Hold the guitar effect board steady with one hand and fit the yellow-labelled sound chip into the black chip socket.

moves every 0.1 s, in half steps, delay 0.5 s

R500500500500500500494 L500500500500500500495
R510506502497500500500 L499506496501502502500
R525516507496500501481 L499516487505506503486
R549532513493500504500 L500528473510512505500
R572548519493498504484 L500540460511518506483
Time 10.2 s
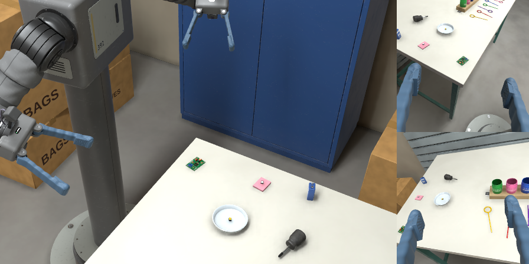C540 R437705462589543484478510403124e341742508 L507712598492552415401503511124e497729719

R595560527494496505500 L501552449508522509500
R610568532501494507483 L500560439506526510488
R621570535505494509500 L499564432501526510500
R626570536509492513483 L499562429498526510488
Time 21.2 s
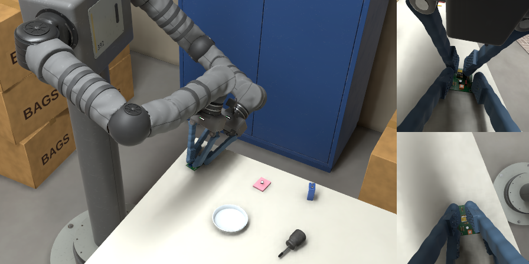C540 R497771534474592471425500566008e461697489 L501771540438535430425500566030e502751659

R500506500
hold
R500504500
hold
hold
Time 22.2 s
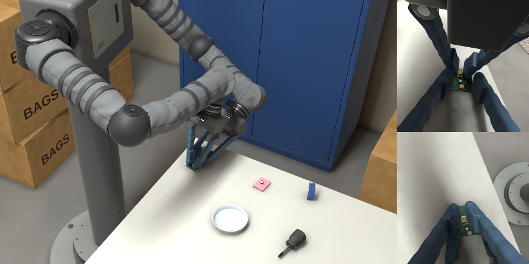C540 R497772534474592471425500566008e461697489 L501771540438535430425500566030e502751659

hold
R500500500502500499500
R500500500503500497500
R502500499505500496500
hold
R502502499
hold
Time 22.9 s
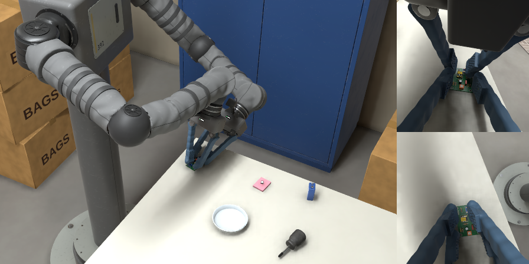C540 R497772534474592471425500566015e461698489 L501771540438535430425500566030e502751659

hold
R500500500
hold
R500500500500500500491
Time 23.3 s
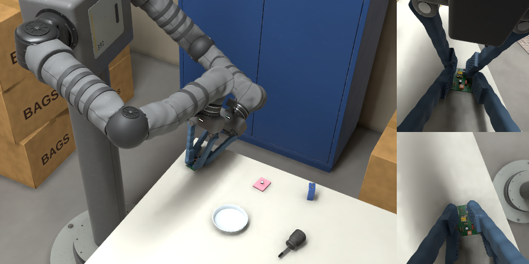C540 R497771534476593473425500566015e460698488 L501771540438535430425500566030e502751659

hold
hold
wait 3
R500500500500500500497
hold
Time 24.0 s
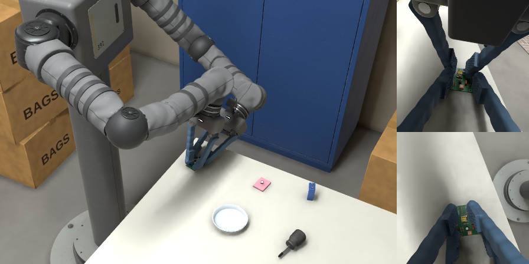C540 R497772534476593473425500566009e460698488 L501770540438535430425500566030e502751659

hold
R500506500
R500514500
R500518500
R500522500
R500522500
R500524500
R500524500500500500500
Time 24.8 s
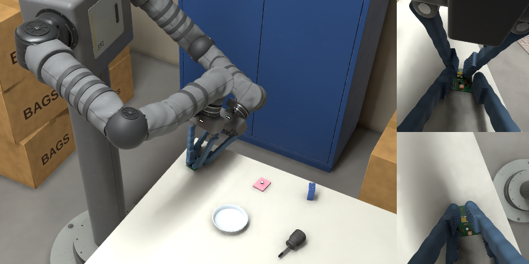C540 R497772534476593473425500566008e460698488 L501771540438535430425500566029e502751659

R500522500
R500514500
R500506500
R500504500
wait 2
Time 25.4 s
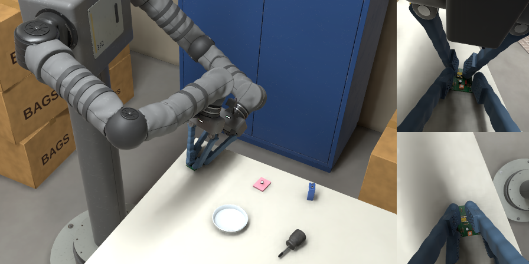C540 R497772534476593473425500567008e459699488 L501770540439535429425500566029e502751659

R500502500
R500500500
hold
hold
R500500500500500500506
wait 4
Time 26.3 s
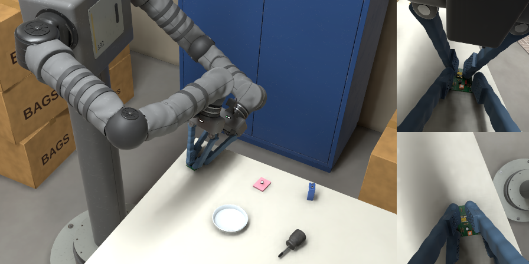C540 R497772534476593473425500567008e460698488 L501770540438535429425500566029e502751660

hold
hold
hold
R500494500 L500504500502500499521
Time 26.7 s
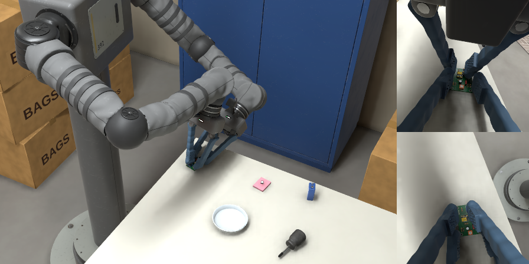C540 R497772534476593473425500567014e460698488 L501770540438535430425500566029e502751660

R499488498
R500478500
R500470500
R500464500
R500460500
R499452498
R497446497500500500526 L497500500
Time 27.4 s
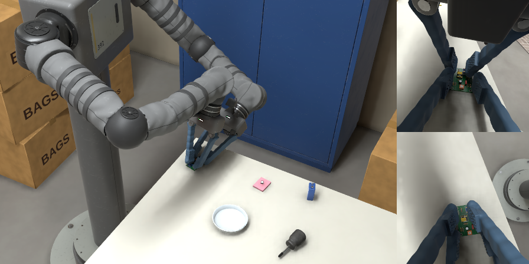C540 R496770534476593473425500567015e459697487 L501770540439536430425500566029e502750660

R496442495 L498488501
R493440492 L500472503e501498502
R492440491e494444490 L508450509
R490442488e490442488 L514436517
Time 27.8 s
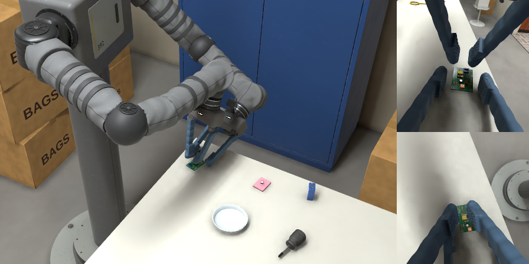C540 R497764534476593473425500566015e460693487 L501771540439536430425500566050e502750659

R487444485 L525430526
R484446482 L528434532
R482452479 L528446532
R483462480 L525460529
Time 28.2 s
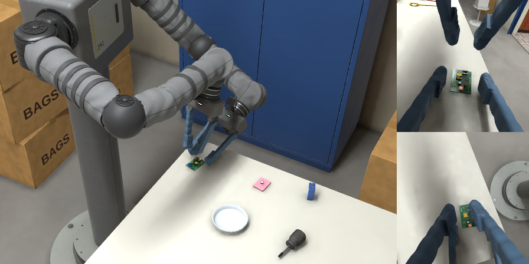C540 R496754533477593473425500566041e459686485 L501767541439536430425500566050e502750660

R488476486 L516476518
hold
hold
hold
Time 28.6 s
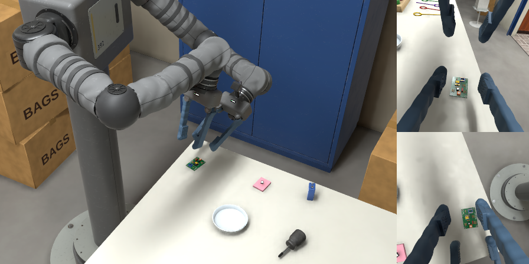C540 R493745530477593473425500566041e456678483 L505756545439536430425500566050e506746664

hold
R504506505500500500497 L492504491
R507514508500500500491 L484510482
R512526514 L476520473
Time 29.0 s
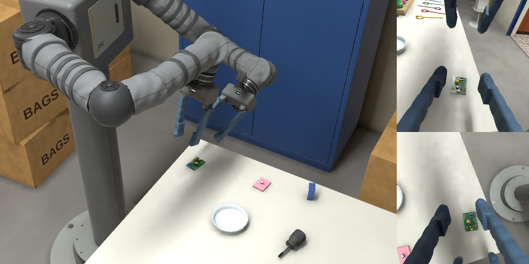C540 R492742528476593473425500566041e454676481 L507753547439536430425500566050e508745665

R514536517500500500484 L474530470
R516546518 L475540471
R516552518502500499488 L479546476
R513558515 L486552483
R510560512502498499497 L491554489
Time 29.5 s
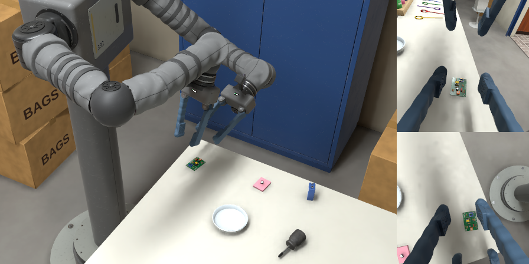C540 R493744529476593473425500567041e455677482 L505755545438536430425500566050e507746663

R506562510502498499500 L493550492
R507562508 L496544495
R504558505 L499530498500500500500
R503552503 L500520500
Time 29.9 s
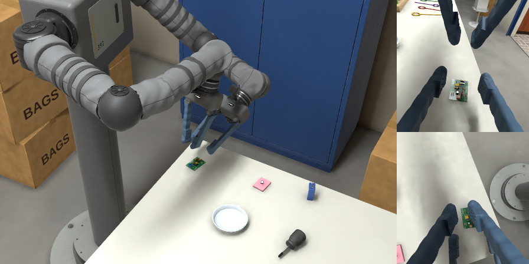C540 R495752532476593474425500567017e458683485 L502762541438536430425500566050e504748661

R501544502 L500510500
R501534502 L500506500
R501520502502500499500 L500504500
hold
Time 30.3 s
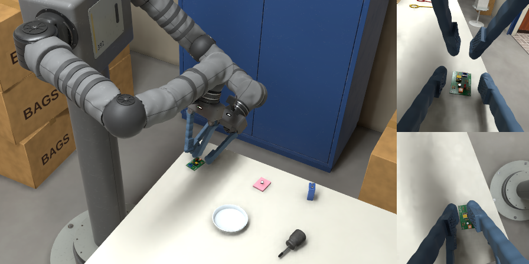C540 R496762533477594474425500566014e460690486 L501769540438536430425500566050e502750660

R500502500
hold
hold
R500504500 L500502500500500500490
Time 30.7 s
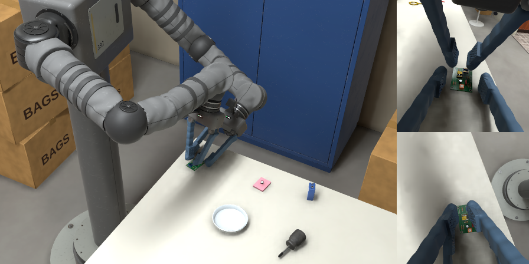C540 R497768534477594474425500566014e460694487 L501771540438536430425500566050e502750659

R500506500 L500502500500500500490
R500510500 L500502500500500500490
R501510502
R500512500 L500502500502500499493
R500510500 L500502500502500499490
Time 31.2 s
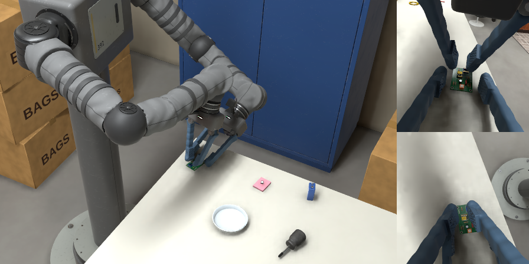C540 R497769534477594475425500566014e459694486 L501771540438536430425500566050e502750659

R500508500
R500506500
hold
hold
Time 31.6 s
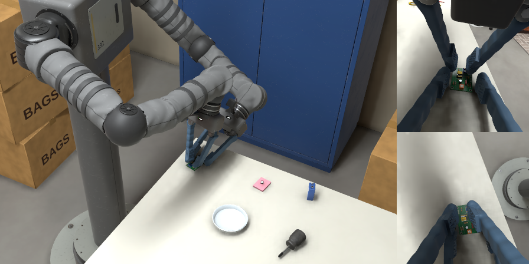C540 R497770534477594475425500566014e459695487 L501771540438536430425500566040e502750659

hold
hold
hold
R500500500500500500492
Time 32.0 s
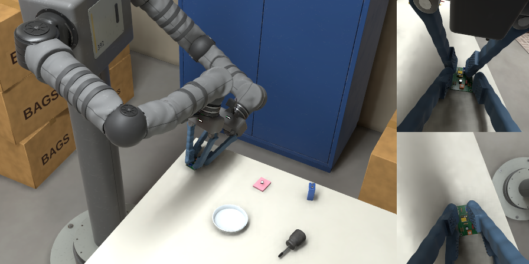C540 R497772534477594475425500566014e459696487 L501771540438536430425500566031e502750659

hold
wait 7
R500500500500500500497
R500500500500500500497
R500500500500500500497
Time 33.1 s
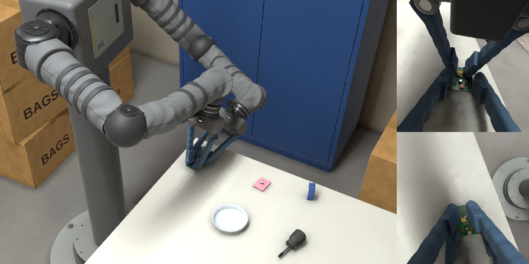C540 R497772534477594475425500566009e459696487 L501771540438536430425500566031e502750659

R500500500500500500497
R500500500500500500497
R500500500500500500497
R500498500500500500497
R500496500500500500497
R500494500500500500497
R500494500
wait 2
R500498500
hold
R500498500500500500497
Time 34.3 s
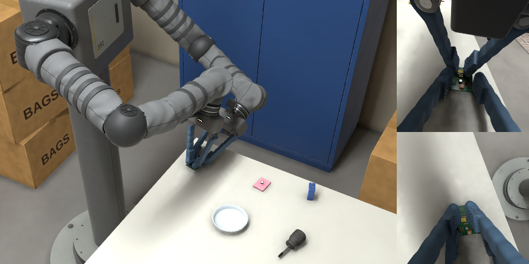C540 R497771534477594475425500566009e459695487 L501771540438536430425500566031e502750659

R502500499
hold
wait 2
R500500500500500500497
hold
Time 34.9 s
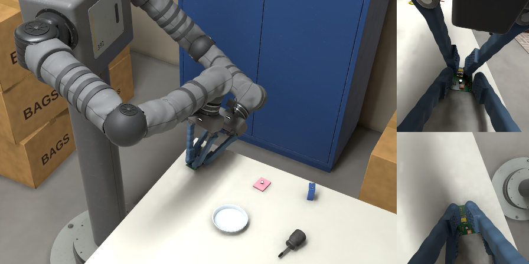C540 R496770534477594475425500566009e459695487 L501771540438536430425500566031e502750659

hold
R500502500501500502500
R500502500503500503500
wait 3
R500502500501500502500
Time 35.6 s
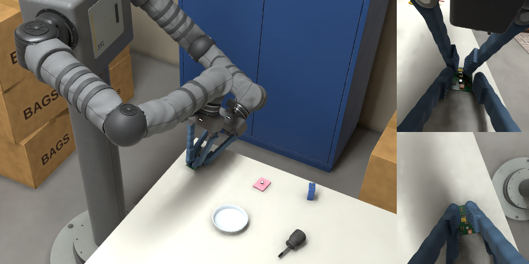C540 R497770534477594475425500566009e459695487 L501771540438536430425500566031e502750659

R498502501503500503500
hold
hold
hold
hold
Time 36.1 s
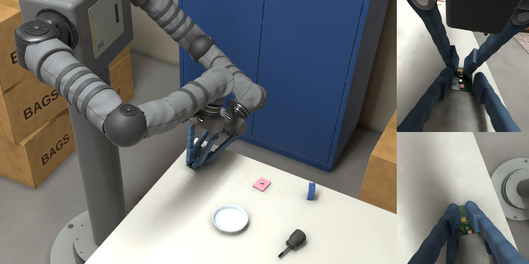C540 R497771534476594476425498566009e459695487 L501771540438536430425500566031e502750659

hold
R502502499
R502504499
hold
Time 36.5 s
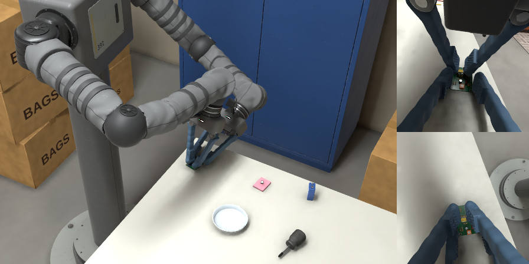C540 R496771534475594477425496566009e459696487 L501771540438536430425500566031e502750659

R500506500498500501497
R500504500498500501497
hold
R500500500500500500497
R500500500500500500497
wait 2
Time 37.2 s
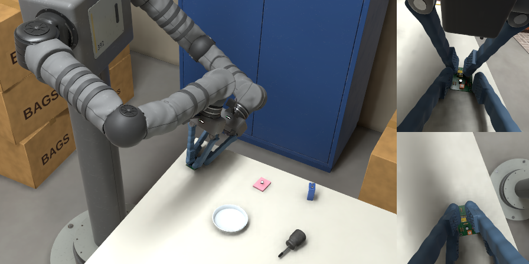C540 R497772534474594476425496566009e459696487 L501771540438536430425500566031e502750659

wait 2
R500506500
R500512500
R500518500500500500497
R500522500500500500497
R500522500
R500522500500498500497
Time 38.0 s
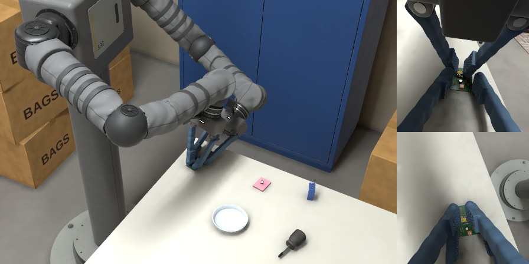C540 R497772534474594476425496566009e460696487 L501771540438536430425500566031e502750659

R500522500500498500497
R500522500500498500497
R500514500499500498497
R500506500499500498497
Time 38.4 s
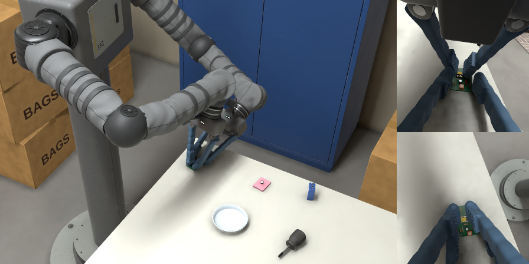C540 R497772534474594477425496566009e459697487 L501771540438536430425500566031e502750659

R500504500499500498497
hold
R499504498500500500500 L500502500500500500497
L500502500500500500496
L500502500500500500509
hold
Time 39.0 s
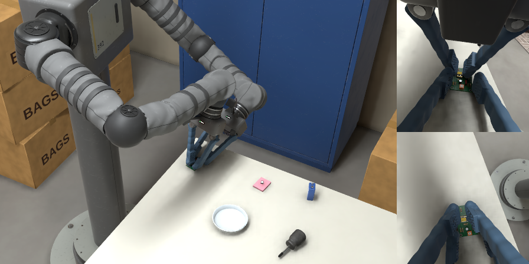C540 R497772534475594476425496566009e459696487 L501771540438536430425500566031e502750659

hold
hold
hold
hold
R499502498
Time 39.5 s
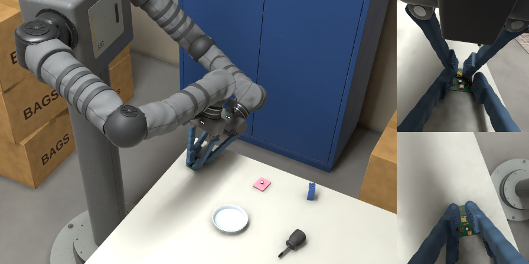C540 R497772534475594477425496566009e459696487 L501770540438536430425500566028e502750659

R500500500
hold
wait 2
R500498500
R500496500
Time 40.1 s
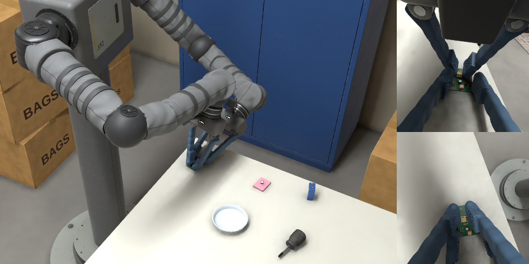C540 R497772534475594476425496566009e459696487 L501770540438536430425500566030e502750659

R499494498
R500492500
R500494500
hold
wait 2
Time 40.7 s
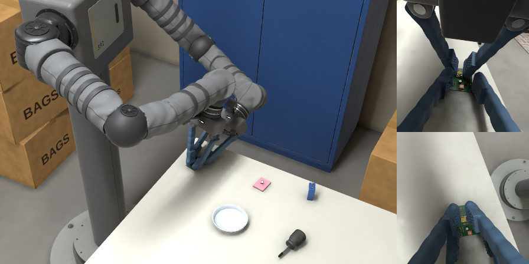C540 R497772534475594476425496566009e459696487 L501771540438536430425500566030e502750659

R500500500499500498500
R500502500497500497500
hold
R500502500497500497500
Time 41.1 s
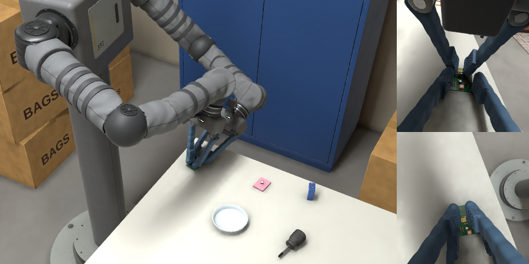C540 R497771534474594476425496566009e459696487 L501771540438536430425500566030e502750659

hold
hold
hold
hold
R500500500499500498500
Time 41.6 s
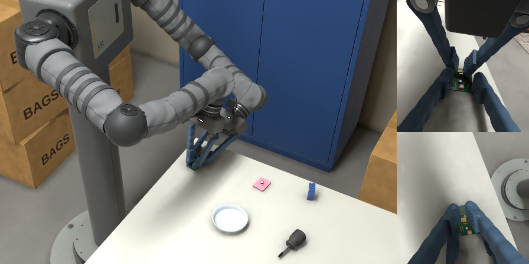C540 R497771534476594475425498566009e459696487 L501771540438536430425500566030e502750659

R500502500
R500504500
R500506500
hold
R500504500
hold
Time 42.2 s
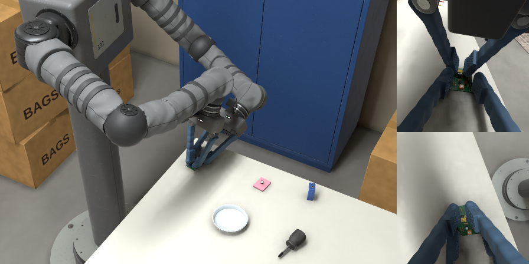C540 R497771534477594474425499566009e459696487 L501771540438536430425500566030e502750659

hold
hold
R500500500500500500510
R500500500500500500506
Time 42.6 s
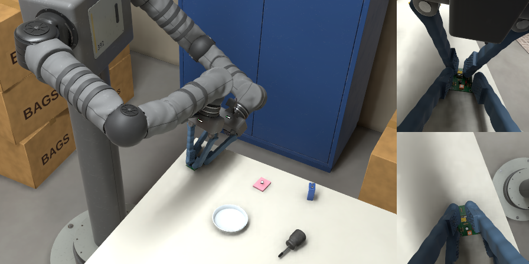C540 R497772534477594474425500566009e459696487 L501771540438536430425500566030e502750659

hold
hold
hold
hold
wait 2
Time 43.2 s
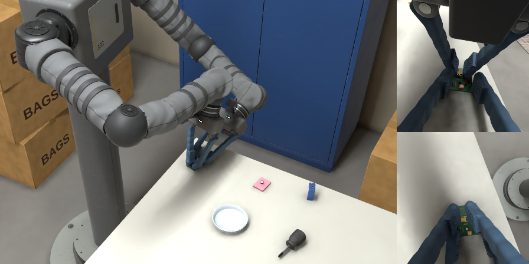C540 R497772534477594474425500566017e459696487 L501771540438536430425500566030e502750659

R500496500
R500492500
R497486503
R494486505500500500485
R494490508
hold
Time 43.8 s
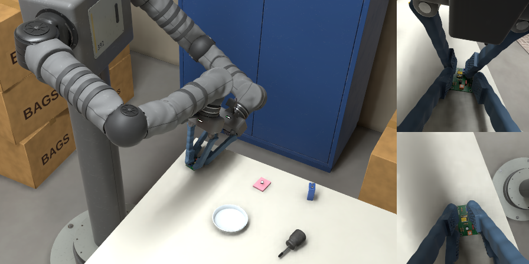C540 R497772534477594474425500566015e459696487 L500771540438536430425500566030e502750659

hold
R498502501
R498504501
R498508501
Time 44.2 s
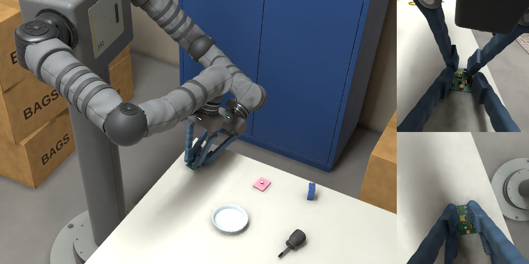C540 R496770535477594474425500566015e459695487 L500771540438536430425500566030e502750659

R500510500
R499512498
R500514497
R500518497
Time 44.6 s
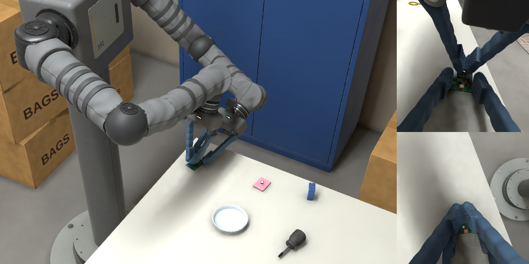C540 R495770535477594474425500566000e460695487 L500771540438536430425500566030e502750659

R500520497
R499520496
hold
hold
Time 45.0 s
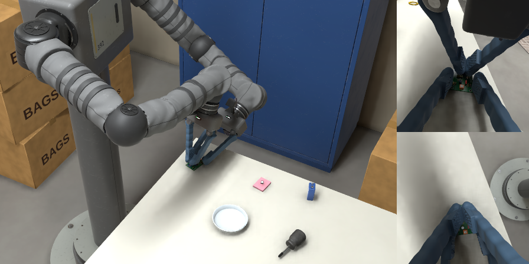C540 R495771535477594474425500566000e460696487 L500771540438536430425500566030e502750659

R500512497
R500504497
R499498498
R500492500
R500492500
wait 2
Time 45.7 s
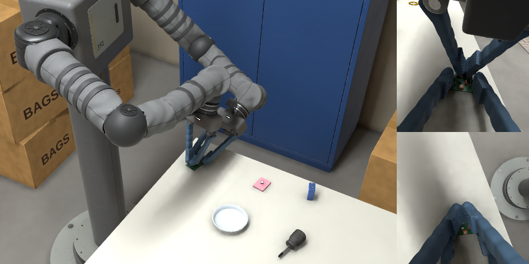C540 R495771535478594474425500566000e459696487 L500771540438536430425500566030e502750659

R500498500
hold
hold
R503500497500500500515
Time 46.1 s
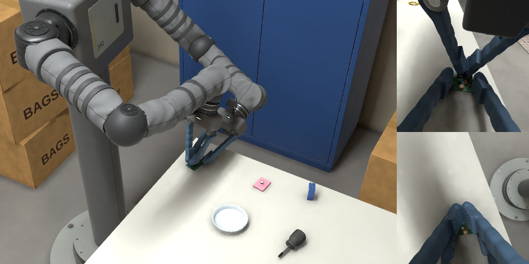C540 R495770535477594474425500566000e460695487 L501771540438536430425500566030e502750659

R506500495
R508500493
R508502493
hold
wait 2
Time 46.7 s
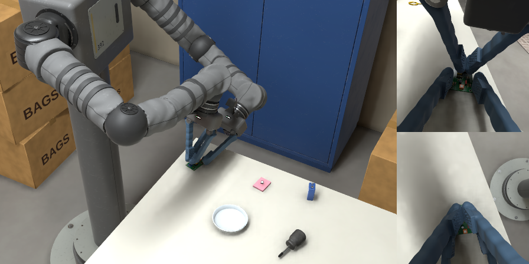C540 R496770535477594474425500566000e460695487 L501771540438536430425500566030e502750659

hold
hold
hold
R500504500
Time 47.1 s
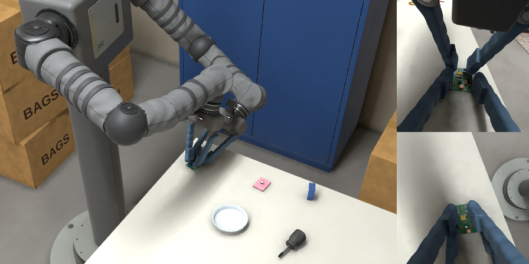C540 R497770534477594474425500566015e460695487 L501771540438536430425500566030e502750659

R500508500
R500510500
R500510500
hold
R502504499
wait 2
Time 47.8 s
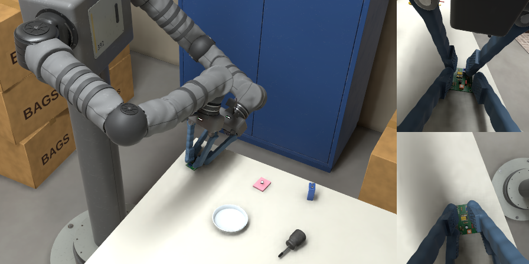C540 R497771534477594474425500566015e460695487 L501771540438536430425500566030e502750659

hold
R498500501
R498500501500500500493
hold
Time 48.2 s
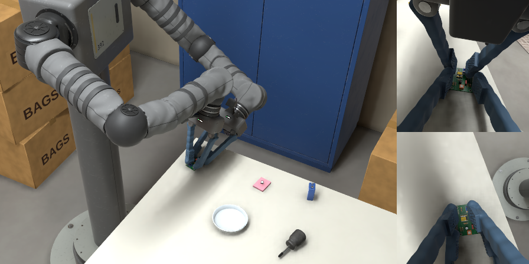C540 R497772534477594474425500566015e460696487 L501771540438536430425500566030e502750659

hold
hold
hold
hold
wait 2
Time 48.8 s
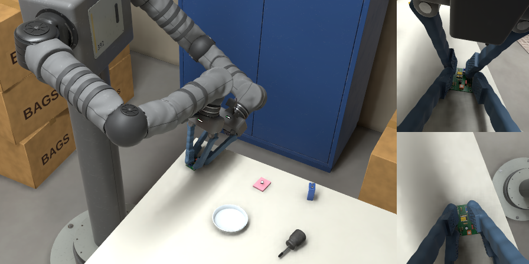C540 R497772534477594474425500566015e460696487 L501771540438536430425500566030e502750659

hold
R500502500
R500500500
hold
hold
R500498500500500500506
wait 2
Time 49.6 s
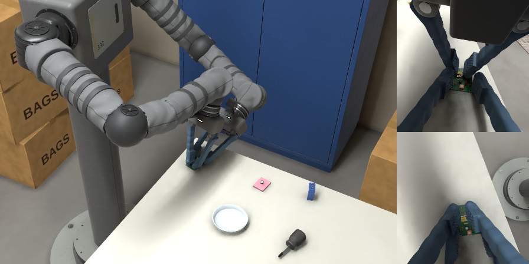C540 R497772534477594474425500566009e460696487 L501771540438536430425500566030e502750659

hold
hold
hold
hold
hold
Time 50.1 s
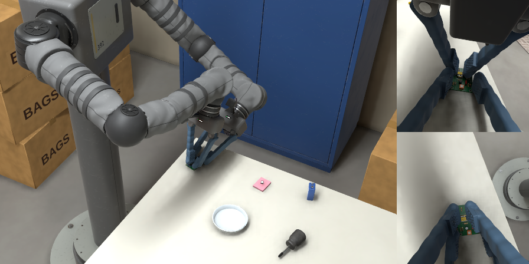C540 R497772534477594474425500566010e460696487 L501771540438536430425500566030e502750659

R500494500 L500504500500500500520
R500488500
R500478500
R500470500
R500464500 L500502500
R500460500
R499454498
